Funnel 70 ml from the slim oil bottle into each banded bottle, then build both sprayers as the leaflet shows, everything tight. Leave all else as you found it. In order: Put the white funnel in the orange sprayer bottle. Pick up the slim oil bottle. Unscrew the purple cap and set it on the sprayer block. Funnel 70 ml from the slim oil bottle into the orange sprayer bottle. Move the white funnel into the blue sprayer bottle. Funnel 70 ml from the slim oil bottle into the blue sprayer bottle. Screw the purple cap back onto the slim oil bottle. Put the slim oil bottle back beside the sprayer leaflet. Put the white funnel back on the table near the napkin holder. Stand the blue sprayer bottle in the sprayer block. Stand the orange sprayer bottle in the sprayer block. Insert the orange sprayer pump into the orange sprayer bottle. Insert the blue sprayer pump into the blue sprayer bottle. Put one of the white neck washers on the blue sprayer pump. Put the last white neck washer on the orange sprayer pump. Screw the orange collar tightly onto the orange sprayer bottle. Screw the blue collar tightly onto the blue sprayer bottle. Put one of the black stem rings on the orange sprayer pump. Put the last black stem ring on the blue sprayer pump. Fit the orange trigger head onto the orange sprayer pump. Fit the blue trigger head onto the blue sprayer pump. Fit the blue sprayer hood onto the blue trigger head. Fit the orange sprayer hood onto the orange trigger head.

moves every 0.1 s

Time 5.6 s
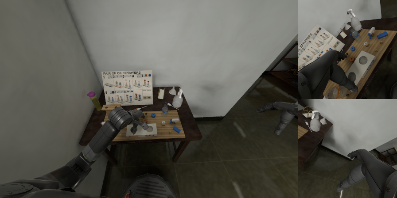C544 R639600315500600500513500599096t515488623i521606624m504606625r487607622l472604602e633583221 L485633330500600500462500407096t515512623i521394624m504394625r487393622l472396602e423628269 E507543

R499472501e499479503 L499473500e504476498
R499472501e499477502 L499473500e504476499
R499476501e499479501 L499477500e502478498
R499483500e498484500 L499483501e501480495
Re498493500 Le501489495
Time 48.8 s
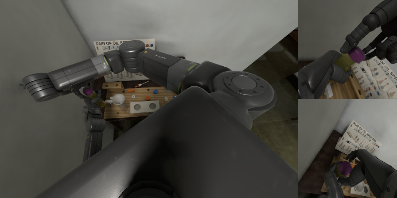C565 R420615316501600499510501599066t515506625i524587626m506587626r490540561l479539555e488569327 L423635326526519595596492475000t516461620i522450622m505454621r489453619l473434609e441629197 E464564

Rl500500502
Rr500500502l500500502
R501498500 L501498500500500501500
R501493500r500500502e499492502 L499498502503500504500
R502488500r500500502l501500502e498487503 L497498503505500506500
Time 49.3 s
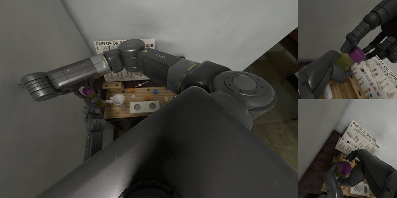C565 R420613316500600499510501599066t515506625i524587626m506587626r490540563l478539557e488568327 L423634327526517595597496475000t515461620i521449622m505454621r489453619l474434608e442629198 E464564

R502484500r500500502e497483503
R502486500r500500502e498487502 Lt502481493i499512495r500501499
R501491500l500500501 L501499500500500501500
hold
hold
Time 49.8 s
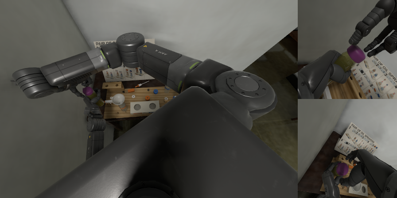C565 R420609316501600499510501599066t515506625i524587626m506587626r490540566l479539559e487563328 L422634327525516595597500474000t516461620i522450622m505454621r489453618l474434608e446630199 E464564

hold
R501496499501508501500e494488497
R501495499502515501500e488478493 Li498511496r499500500
R500501499502514501500e491480494
R500510499501509501500e494490495
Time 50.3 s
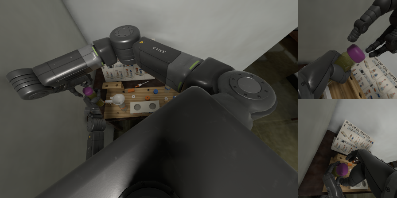C565 R420610316499600501525499597066t515506625i524587626m506587626r490540566l479539559e484558326 L422634327525516595597500474000t516461620i521448623m505454621r488452618l473434608e446630199 E464564

R501515499e497499497
R501514500
R502509501
R501503500t500502500i500499500m500497500
Rt500504500i500497500m500495500
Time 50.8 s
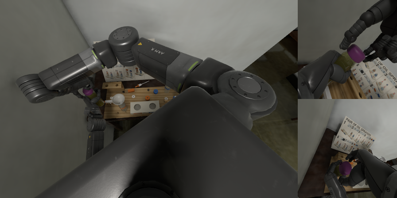C565 R420615316499600501527499596064t515507625i524586626m506586626r490540566l479539559e483558325 L422634327525516595597500474000t516461620i521448623m505454621r488452618l473434608e446630199 E464564

Rt500504500 Lt501482494r501501500
Rt500504500i500496500m500495500
Rt500504500i500496500m500495500
Rt500504500i500496500m500494500
Rt500504500i500496500m500494500
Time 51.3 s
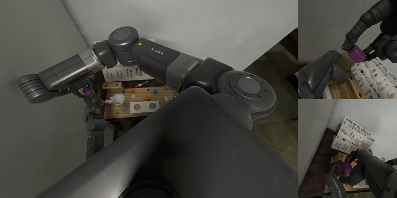C565 R420615316499600501527499596051t515513625i524580626m506578626r490540566l479539559e483558325 L422634327525516595597500474000t515461620i521448623m505454621r489452619l473434608e446630199 E464564

Rt500504500i500495500m500494500
Rt500504500i500495500m500499500
Rt500504500i500494500
Rt500504500i500494500m500501499
Rt500504500i500499500
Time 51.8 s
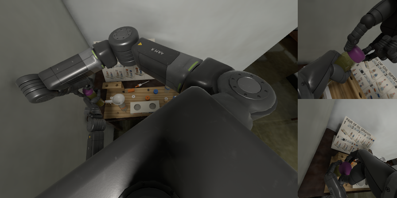C565 R420615316499600501527499596043t515518625i524575626m506577626r490540566l479539559e483558325 L422634327525516595597500474000t515461620i521448623m505454621r489452619l473434608e446630199 E464564

Rt500506499i499495499m500495499
Rt502521495i498487497m500488497r500500498l500500498
Rt503534489i498480495m499482494r500500497l501500497
Rt504538486i498478494m499481493
R502499500500499500500t503530491i498482495m499485495r500500497l501501497
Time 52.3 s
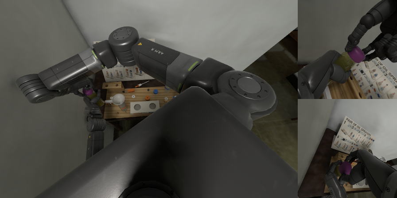C565 R420615316499600501527499596038t515521624i524574626m506574625r490540563l479539557e483558325 L422634327525516595597500474000t515461620i521448623m505454621r489452619l473434608e446630199 E464564

R502499500500490500500t502525493i498484496m500487496r500500497
R501499500500481500500l500500498 Lt501482494r500500501l500501500
R501498500500475500500t501528492i498483496m501487496r500500497l500500498
R502498500500474500500t499532489i498481495m500486495l500500498
R501498500500474500500t497536487i498479494m500485495r500501497l500501498e515491515 Li499512495r500503499
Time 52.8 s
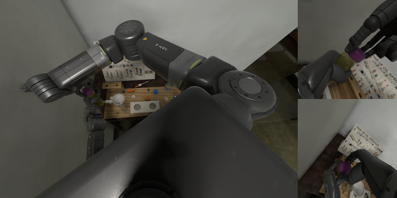C565 R420615316499600501495499600038t523520624i523574625m505572624r490540559l479540553e488556330 L422634327525516596597499475000t516462621i521448623m505454621r489451620l473435608e447630199 E464564

R501499499500474500500t494538486i499478494m500485495l500501498
R500499499500473500500t490537486
R501498499499470500500t488537487r500501499l500501499e519491516 Lt501479492i500513494r500504498l500500501
R501498500499459500500t486537486l500501499
R501498500499446500500e539488526
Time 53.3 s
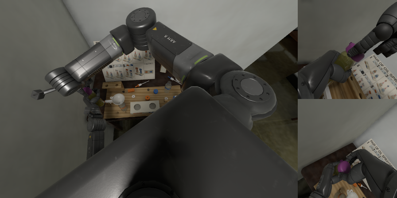C565 R420614316500600500445500583037t526520624i522574625m504570624r490542557l478541551e497552338 L422634327524516596597499476000t517461621i524451622m505454621r488454619l473435609e447630199 E464564

R501498500499438501500t484538486m502488496r500501499 Lt499481493i496508497r501501500l501502499
R502499500499437501500e542489522
R502500501500445501500t498536487i498479495m501482494r499501499e532486515
R502499501500454500500t507534488i497481495m499479493 L499498499500501500500i499513495r500502499e492500498
R501498501500459499500t509529492i497484496m499482494 L498498498e493499498
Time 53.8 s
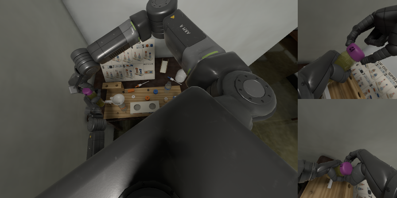C565 R420615316500600500400500506037t504522623i526572625m508576625r490543556l478542551e513546347 L422634328525516595597499474000t515461621i521449623m505454621r489454619l473436608e446629199 E464564

R501500501499463499500t504513498i498494499m499492498r501500500e505492501
R500498501499464500500t499500500i500501500m500501500 Li498511495
R500498501500465500500t498500499i500502500m500502500e499523500
R501500501500466499500t498501499e497541498
R502500500499466499500t503501500i499499500m499500500r500499502l500499502
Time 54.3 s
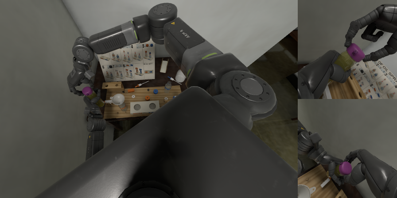C565 R420614316501600500414500449041t504520623i526575625m507578625r491542556l478542551e514552347 L422634327526516595597499474000t515461621i520449622m505454621r488454619l473436608e445630198 E464564

R501499499499469499500t507502501i498498500m499499500r499501504l500500504
R501500499500480500500t501500501i500499500m500499500r500500501l500500501
Rt497499500i501500500m501501500r500501498l500501499
Rt496498499i501501500m501502500
Rt498497499i501502500m501503500
